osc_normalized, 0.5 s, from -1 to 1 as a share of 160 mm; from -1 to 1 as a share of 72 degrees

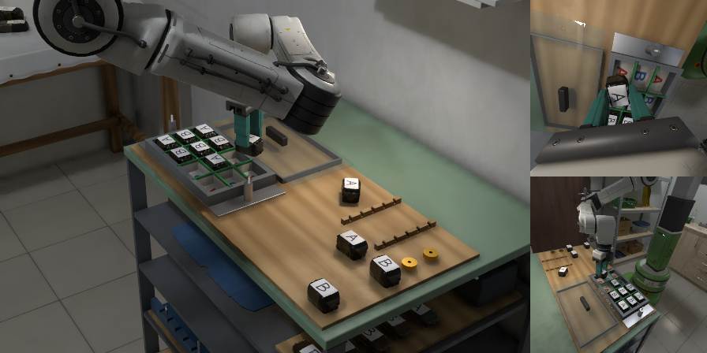R 720 264 114, 0 0 -100, -88 -48 0, 36. Base. Camera 73 -993 871, 41 75 -52, 88 -47 1

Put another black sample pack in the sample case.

[-0.039, 0.231, -0.037, -0.001, 0.002, -0.267, 0.27, 0.000, 0.000, 0.000]
